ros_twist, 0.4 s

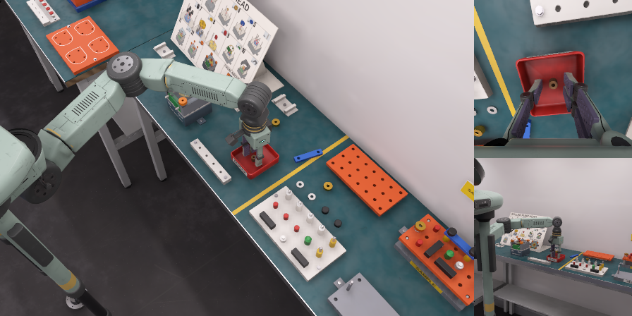R 676 -365 30, 0 0 -100, 43 90 0, 38. Base. Camera 48 -783 1144, 44 34 -83, 58 -82 -3

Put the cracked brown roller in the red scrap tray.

twist: {linear: {x: 0.000, y: 0.000, z: 0.009}, angular: {x: 0.00, y: 0.00, z: 0.00}}
gripper: {position: 0.044}
cmd_vel: {linear: {x: 0.000, y: 0.000}, angular: {z: 0.000}}
